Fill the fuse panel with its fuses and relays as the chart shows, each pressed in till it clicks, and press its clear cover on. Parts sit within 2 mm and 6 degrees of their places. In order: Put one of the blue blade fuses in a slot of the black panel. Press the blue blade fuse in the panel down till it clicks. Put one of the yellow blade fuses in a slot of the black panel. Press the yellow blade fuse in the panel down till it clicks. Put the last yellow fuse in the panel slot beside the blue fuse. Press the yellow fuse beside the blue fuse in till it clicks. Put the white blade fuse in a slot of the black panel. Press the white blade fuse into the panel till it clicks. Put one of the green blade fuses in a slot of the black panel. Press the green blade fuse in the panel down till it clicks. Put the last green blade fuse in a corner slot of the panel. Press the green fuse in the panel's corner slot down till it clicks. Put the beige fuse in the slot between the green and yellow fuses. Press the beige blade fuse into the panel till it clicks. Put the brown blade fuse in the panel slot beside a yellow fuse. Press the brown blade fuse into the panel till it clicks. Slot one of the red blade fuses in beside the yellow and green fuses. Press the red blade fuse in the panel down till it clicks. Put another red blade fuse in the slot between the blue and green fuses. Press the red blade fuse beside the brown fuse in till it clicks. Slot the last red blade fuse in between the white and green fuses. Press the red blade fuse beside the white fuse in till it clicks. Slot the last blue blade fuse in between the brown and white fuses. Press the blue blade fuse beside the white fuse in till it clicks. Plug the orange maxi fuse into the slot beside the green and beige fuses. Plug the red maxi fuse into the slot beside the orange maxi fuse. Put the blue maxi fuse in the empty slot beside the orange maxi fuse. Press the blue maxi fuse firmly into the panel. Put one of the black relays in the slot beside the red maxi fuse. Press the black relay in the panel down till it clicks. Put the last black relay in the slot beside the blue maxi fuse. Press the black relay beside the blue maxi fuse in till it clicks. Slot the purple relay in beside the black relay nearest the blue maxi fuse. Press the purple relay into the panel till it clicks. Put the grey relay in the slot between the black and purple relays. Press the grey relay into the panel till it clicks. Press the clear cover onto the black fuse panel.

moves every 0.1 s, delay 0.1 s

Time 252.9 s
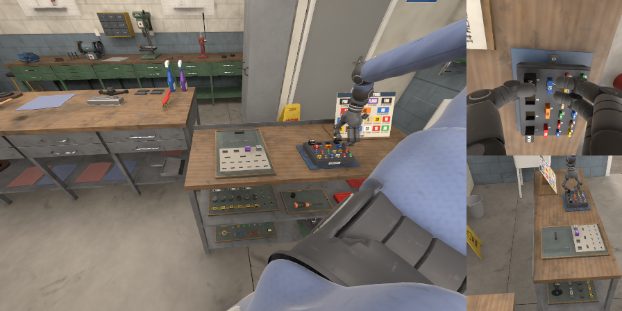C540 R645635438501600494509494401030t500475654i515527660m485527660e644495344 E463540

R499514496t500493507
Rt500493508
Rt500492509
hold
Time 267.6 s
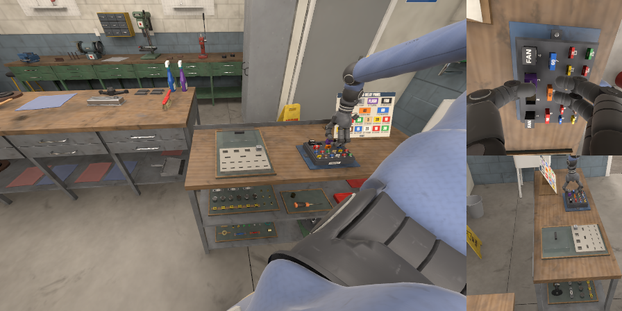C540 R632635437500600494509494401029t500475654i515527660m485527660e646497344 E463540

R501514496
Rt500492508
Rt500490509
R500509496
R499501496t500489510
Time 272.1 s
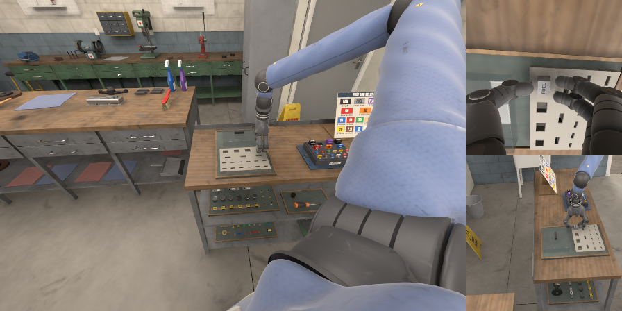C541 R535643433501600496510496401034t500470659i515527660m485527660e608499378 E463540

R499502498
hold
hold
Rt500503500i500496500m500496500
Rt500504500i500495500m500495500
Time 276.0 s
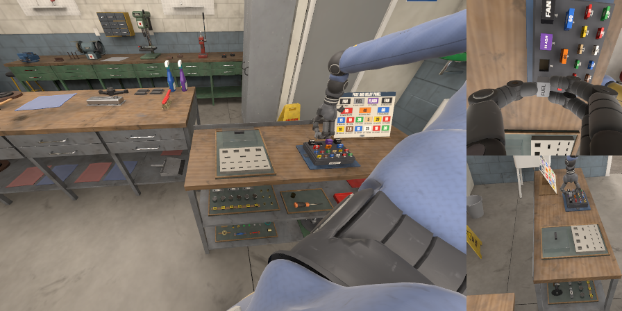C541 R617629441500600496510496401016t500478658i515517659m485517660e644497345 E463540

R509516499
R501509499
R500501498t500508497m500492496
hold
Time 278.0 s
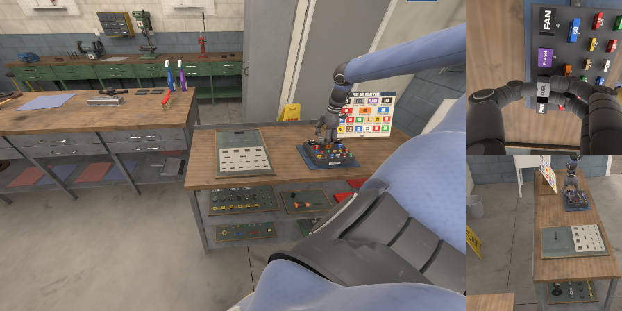C541 R619636441500600501510501400016t500478658i515517659m485517660e647500343 E463540

Rt500499500i500501500m500501500
Rt500498500i500502500m500502500
Rt500497500i500504500m500503500
Rt500496500i500504500m500504500
Rt500493500i500508501m500509500
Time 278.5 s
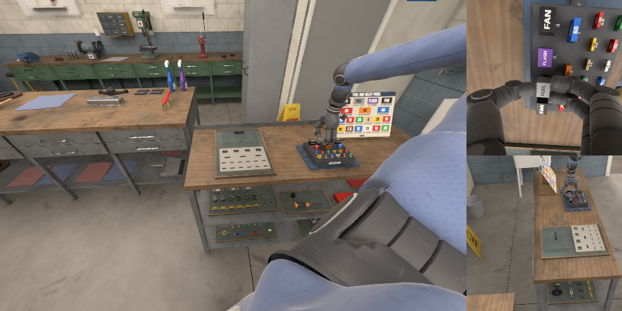C541 R619637441500600501510501401022t500475658i515520659m485520660e647501343 E463540

Rt500496500m500507500
Rt500498500
hold
hold
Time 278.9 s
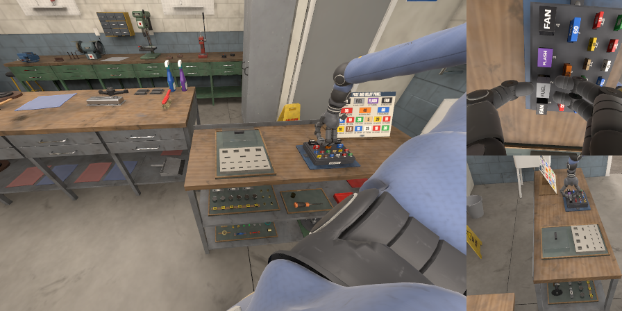C541 R619637441500600501510501400034t500470658i515527660m485527660e647501343 E463540

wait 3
R500487499
R500478498
R499481494497500500500
R499491489495501499500
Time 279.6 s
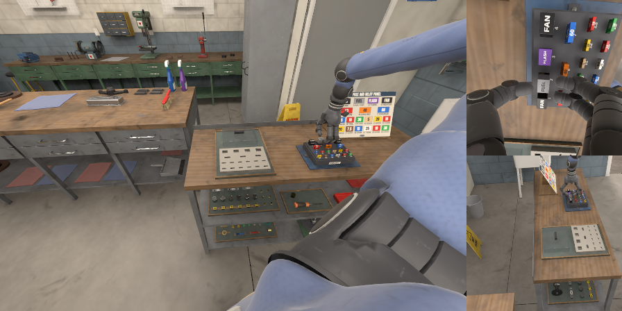C541 R619631440500600500510500400034t500471658i515527660m485527660e646497342 E463540

R500498485494501499500
R501501482494500500500
R501503487496500500500
R500505494
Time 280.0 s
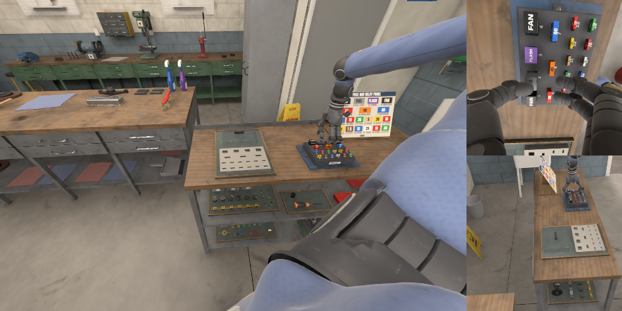C541 R620632434501600492509492401034t500471658i515527660m485527660e645496343 E463540

R500505498
R500506499
R500508499
R501510499t500499503
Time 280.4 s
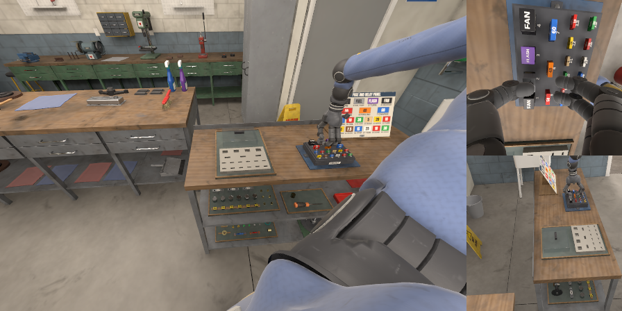C541 R620633434501600492509492401032t500473656i515527660m485527660e645497344 E463540

R501510499t500498503
R500511498t500496505
R500513497t500494506
R500515497t500493507
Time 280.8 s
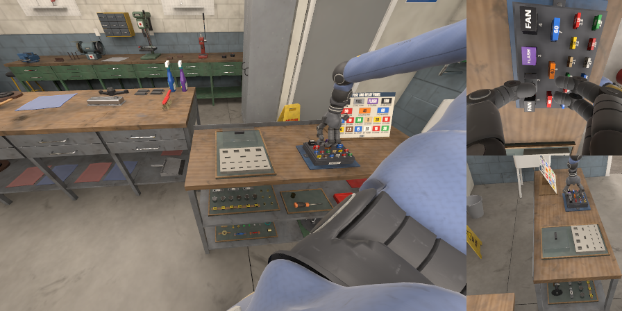C540 R620635435501600494509494401030t500475654i515527660m485527660e646499345 E463540

Rt500493508
Rt500493508
R500511496t500492509
Rt500491510
R500510496t500490510
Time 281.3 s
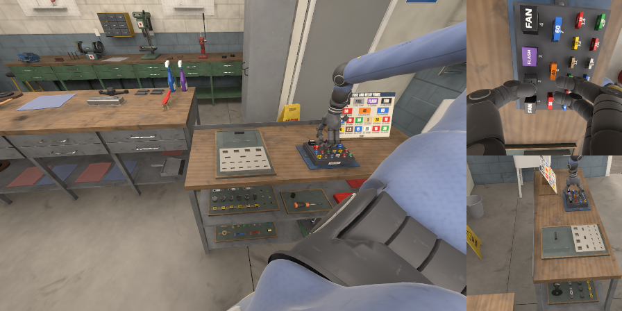C540 R620636436500600495509495401030t500474655i515527660m485527660e646499345 E463540

R500502496t500489511
R499493496t500488511
R491483500
R480476504t500500502i500496500m500496500
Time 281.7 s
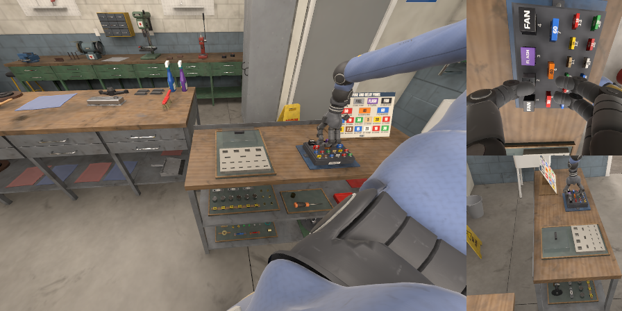C541 R620633435500600493509493401036t500468663i515527660m485527660e645497344 E463540

R467480508t500510493i500496499m500497499
R458489510500499500500t500519488i500492497m500492497
R452497512501499500500t500501495i500498500m500498500
R450499514t500499498i500499500
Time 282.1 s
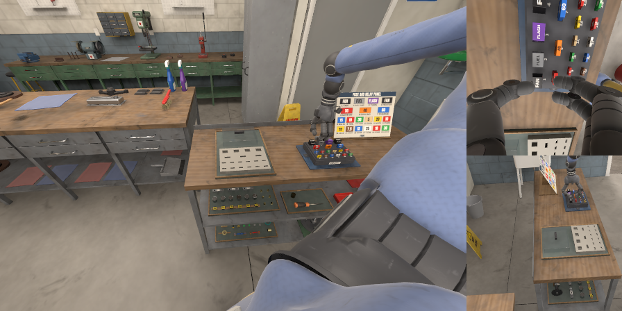C541 R605627438501600493510493401021t500478657i515522659m485522658e640498350 E463540

R450499514501500500500t500503499i500495499m500495499
R451499514t500501501i500501501m500501501
R452498513502500501500e484515525
R454498512
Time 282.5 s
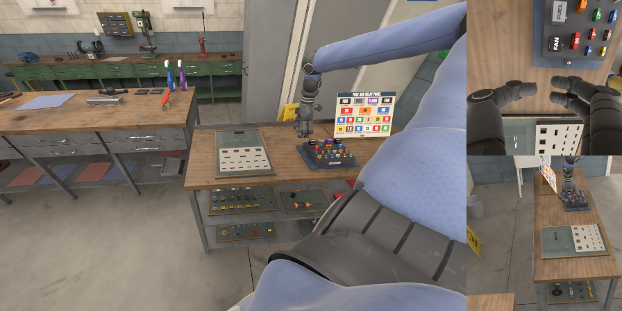C541 R583628445502600494510494401020t500477657i515520659m485521659e632502361 E463540

R455499512e471496523
R452498513502500501500e464488523
R449498513
R449498514502500501500
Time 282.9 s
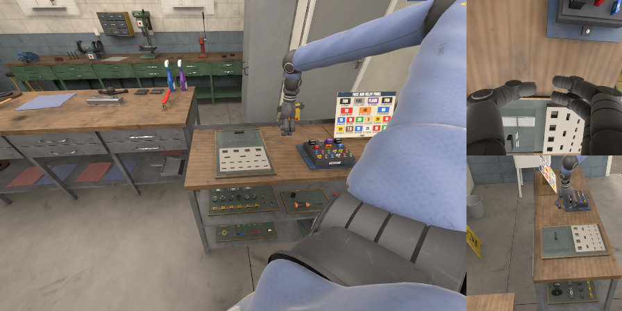C541 R565628450501600495509495401024t500476658i515523660m485523660e621498368 E463540

R450498515
R450498514502500501500
R449498514
R449497514502500502500
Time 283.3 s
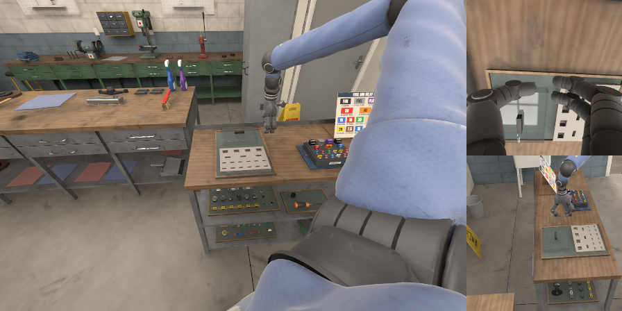C541 R541628457502600497509497400024t500476658i515523660m485523660e598494380 E463540

R448497514
R449498515502499501500
R453498513
R460499511502500501500
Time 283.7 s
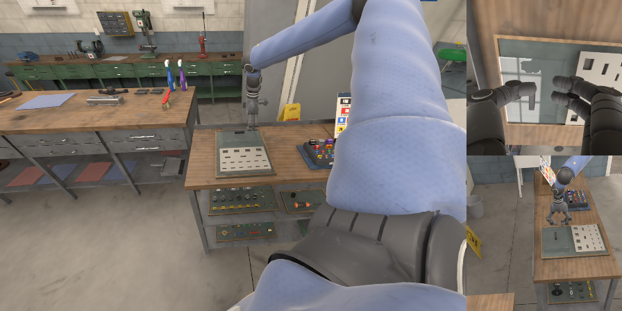C541 R519628463501600499510499401024t500476658i515523660m485523660e580493386 E463540

R472502507
R485508503
R494508501
R498504500
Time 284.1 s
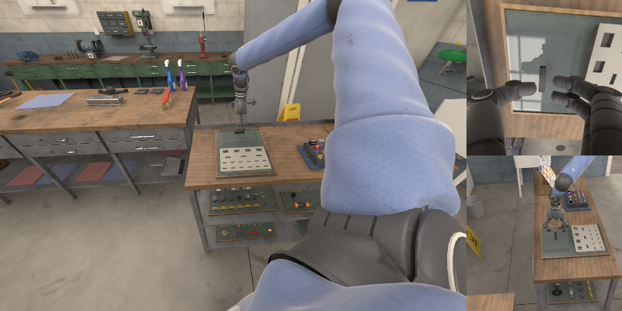C541 R508630466500600500510500400024t500476658i515523660m485523660e573495389 E463540

hold
hold
hold
hold
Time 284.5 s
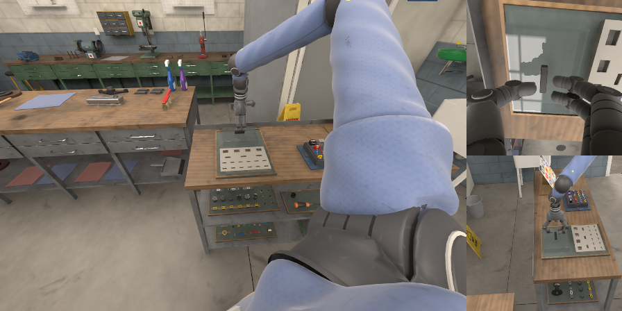C541 R508631466500600500510500400024t500476658i515523660m485523660e573495389 E463540

hold
R501498498
hold
hold
hold
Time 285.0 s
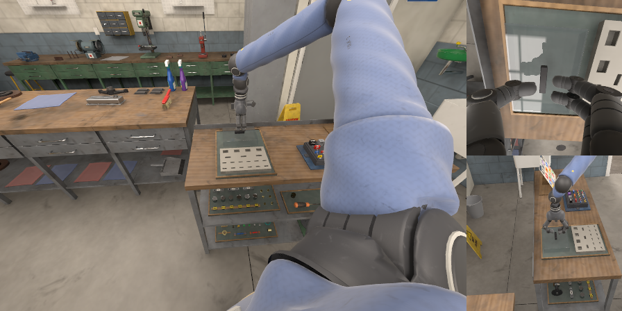C541 R508631466500600500510500400024t500476658i515523660m485523660e573495389 E463540

R500504499
R500509500500501500500
R500513500e498514507
R500513499e498514507
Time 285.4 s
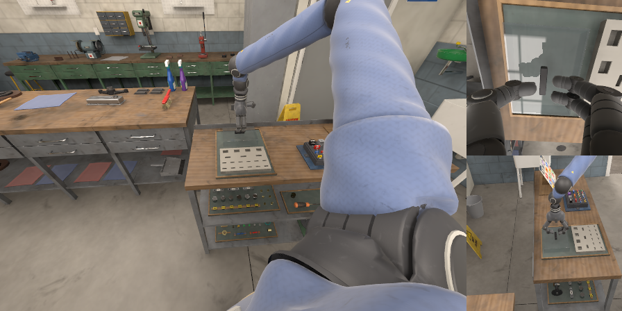C541 R508634467500600500509500400024t500476658i515523660m485523660e573497390 E463540

R500511498e498512506
R500507498
R500504498
R500502498
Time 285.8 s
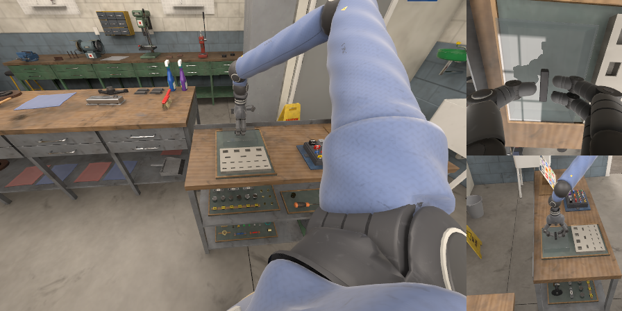C541 R508639467500600500509500400024t500476658i515523660m485523660e573500391 E463540

hold
hold
Rt500504500i500496500m500496500
Rt500505500i500495500m500495500
